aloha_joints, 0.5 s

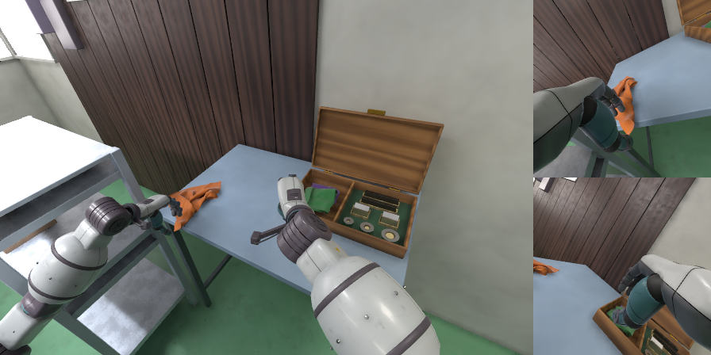R joints 78 49 -63 118 21 -42 52, 758 -45 1042, 48 31 -82, 72 40 57, 44, tips 21 26 153, 30 90 154, 6 90 154. L joints 21 29 4 131 11 -81 33, 611 354 897, 22 -1 -98, -93 -31 -21, 56, tips 21 -20 153, 30 -96 155, 6 -96 155. Torso joints 475. Base. Camera 289 -304 1554, 65 45 -61, 52 -85 -8
[0.375, 0.508, 0.063, 2.281, 0.196, -1.421, 0.576, 0.47, 0.021, -0.020, 0.153, 0.030, -0.096, 0.155, 0.006, -0.096, 0.155, 1.358, 0.849, -1.092, 2.066, 0.374, -0.731, 0.914, 0.37, 0.021, 0.026, 0.153, 0.030, 0.090, 0.154, 0.006, 0.090, 0.154, 0.475, 0.000, 0.000, 0.000]

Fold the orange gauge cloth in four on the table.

[0.094, 0.436, 0.159, 2.340, 0.085, -0.907, 0.561, 0.48, 0.021, -0.020, 0.153, 0.030, -0.096, 0.155, 0.006, -0.097, 0.155, 1.358, 0.849, -1.093, 2.066, 0.373, -0.732, 0.914, 0.37, 0.022, 0.025, 0.153, 0.030, 0.090, 0.154, 0.006, 0.090, 0.154, 0.475, 0.000, 0.000, 0.000]
